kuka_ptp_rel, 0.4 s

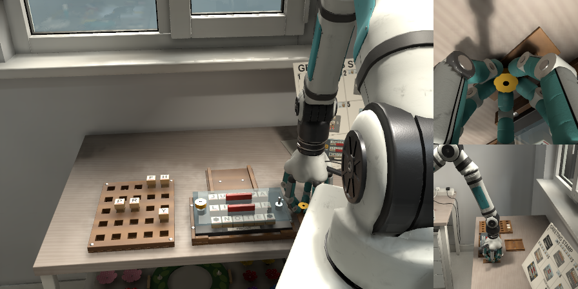R joints 68 46 113 0 22 -90, 232 -434 756, 0 0 -100, 94 35 0, 22, tips 0 -19 146, 18 -6 146, 11 15 146, -11 16 146, -17 -5 146. Torso joints 682. Base. Camera 100 367 1350, 35 -80 -48, -92 -40 -1

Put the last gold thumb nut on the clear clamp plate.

PTP_REL {A1 -0.04, A2 -5.86, A3 1.97, A4 -0.06, A5 3.98, A6 -5.75}
GRIP(6.9)
SET_middle({middle_x 1.3, middle_y 1.1, middle_z 0.4})
SET_little({little_x -1.5, little_y -0.4, little_z 1.3})
